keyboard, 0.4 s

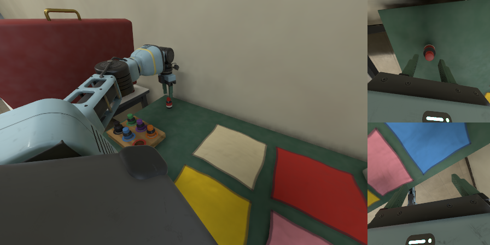R 413 262 -270, 1 100 1, 61 0 -79, 110. L -95 350 686, -1 100 -1, 63 0 -78, 51. Base. Head 52 40. Camera 447, 0 64 77, 100 0 0

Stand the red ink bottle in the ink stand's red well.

L> d1 f12
